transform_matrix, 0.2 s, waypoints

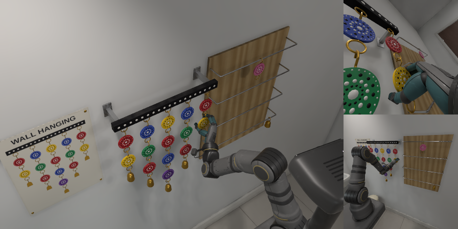R 583 -12 1159, 100 -5 -2, -2 -76 65, 36, tips 13 12 104, 18 63 106, 3 58 105. Base. Camera -203 653 2167, 60 -40 -69, -55 -84 1
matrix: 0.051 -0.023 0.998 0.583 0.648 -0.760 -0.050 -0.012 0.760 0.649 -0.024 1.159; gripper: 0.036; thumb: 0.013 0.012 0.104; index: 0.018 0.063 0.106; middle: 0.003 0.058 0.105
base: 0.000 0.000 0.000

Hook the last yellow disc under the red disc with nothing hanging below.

matrix: 0.051 -0.021 0.998 0.583 0.648 -0.760 -0.049 -0.012 0.760 0.650 -0.025 1.155; gripper: 0.021; thumb: 0.013 0.016 0.104; index: 0.018 0.059 0.105
